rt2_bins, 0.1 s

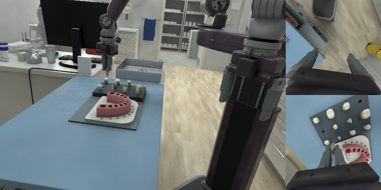R 453 -458 160, 0 0 -100, -61 79 0, 16. L 418 229 250, 0 0 -100, 0 100 0, 94. Base. Camera 873 443 439, -54 -75 -39, -82 56 8

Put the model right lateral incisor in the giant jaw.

0 130 146 128 128 129 122 254 128 128 128 128 128 128 0 128 128 128
